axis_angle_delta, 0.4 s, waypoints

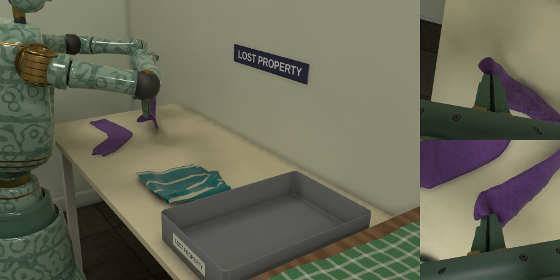R 497 -94 119, 1 0 -100, 83 56 1, 2. L 640 174 121, 23 -1 -97, 0 -100 1, 3. Base. Camera -259 -1662 704, 52 77 -37, 83 -55 1

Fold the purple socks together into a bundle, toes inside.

right position: -7.0 -3.3 2.4; rotation: -0.04 0.10 0.99 7.3; gripper: 0.0
left position: -10.2 -1.3 2.3; rotation: -0.04 0.86 0.51 14.4; gripper: 0.0
base: 0.0 0.0 0.0
